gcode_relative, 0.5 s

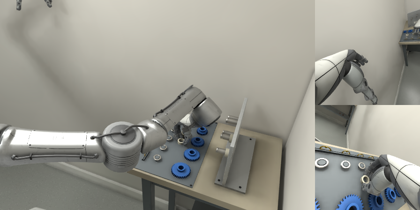R 758 -222 16, 0 0 -100, -2 100 0, 21, tips 16 32 133, 26 71 135, 6 68 135, -11 43 68. L 396 405 450, 0 0 -100, -100 0 0, 104, tips 9 10 133, 25 -112 135, 6 -113 135, -11 -113 131. Base. Camera 280 -862 758, 40 71 -58, 87 -49 0

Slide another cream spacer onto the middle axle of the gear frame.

T1 G91 G1 X0.4 Y-1.2 Z12.4 A-1.5 B-1.0 C0.0 S5.8
T1 M100 (thumb) -0.6 -0.5 0.6
T1 M100 (index) 0.0 -2.5 0.2
T1 M100 (ring) 0.0 1.1 -5.8
